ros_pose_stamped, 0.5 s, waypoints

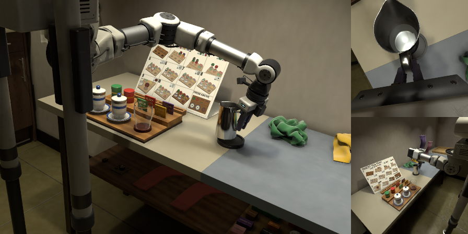R 701 -294 93, 5 28 -96, 99 -17 0, 15. Base. Camera -327 -719 611, 75 51 -42, 59 -80 7
pose: {position: {x: 0.7014, y: -0.2940, z: 0.0932}, orientation: {x: -0.757, y: -0.638, z: -0.110, w: 0.092}}
gripper: {position: 0.0149}
base: {forward: 0.0000, left: 0.0000, turn_left: 0.000}

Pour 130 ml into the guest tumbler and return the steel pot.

pose: {position: {x: 0.6246, y: -0.2051, z: 0.1419}, orientation: {x: -0.771, y: -0.636, z: -0.027, w: 0.027}}
gripper: {position: 0.0003}
base: {forward: -0.0006, left: 0.0007, turn_left: 0.001}
